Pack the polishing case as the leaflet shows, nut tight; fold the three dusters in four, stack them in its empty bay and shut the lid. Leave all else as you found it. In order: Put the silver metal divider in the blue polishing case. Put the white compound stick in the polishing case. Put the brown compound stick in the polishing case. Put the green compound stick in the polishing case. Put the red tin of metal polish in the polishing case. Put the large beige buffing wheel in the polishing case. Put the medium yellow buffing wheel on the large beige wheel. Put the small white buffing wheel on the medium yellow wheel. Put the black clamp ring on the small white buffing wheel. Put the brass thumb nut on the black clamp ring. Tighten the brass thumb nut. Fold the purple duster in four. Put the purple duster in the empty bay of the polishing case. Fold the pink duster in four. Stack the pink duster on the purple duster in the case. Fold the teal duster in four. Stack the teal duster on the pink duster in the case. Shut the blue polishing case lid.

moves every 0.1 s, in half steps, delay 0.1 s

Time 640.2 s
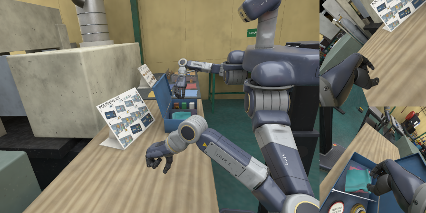C520 R532598558501600500466500406025t515527624i521567625m504566625r488568622l472569609e607557557 L489607386491599506586511450017t515475625i515431626m506457574r490460566l478461559e566598324

Le490554563
Le490548563
Le488540561
L502498498e488534559
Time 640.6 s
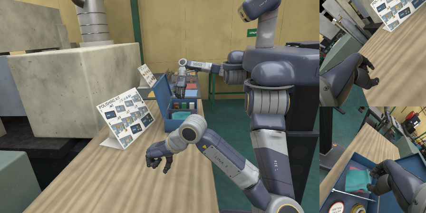C520 R532597558501600500466500406025t515527624i521567625m504566625r488568622l472569609e607557557 L489607386491599506586511450017t515475625i515431626m506457574r490460566l478461559e564610338

Le488530557
Le488524555
Le489520551
Le489516547
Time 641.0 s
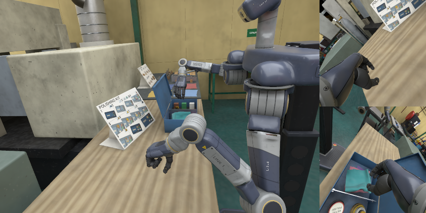C520 R532598558501600500466500406025t515527624i521567625m504566625r488568622l472569609e607556557 L489607386491599506586511450017t515475625i515431626m506457574r490460566l478461559e562617351

Le489514543
Le489512541
Le489508539
Le492506536
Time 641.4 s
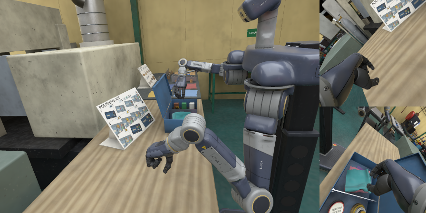C520 R532598558501600500466500406025t515527624i521567625m504566625r488568622l472569609e607557557 L489607386491599506586511450017t515475625i515431626m506457574r490460566l478461559e560620361

Le492506534
Le492504532
Le492504532
Rt500496500i500504500m500504500r500504500l500504500 L502500498t500503500i500498500e492502530
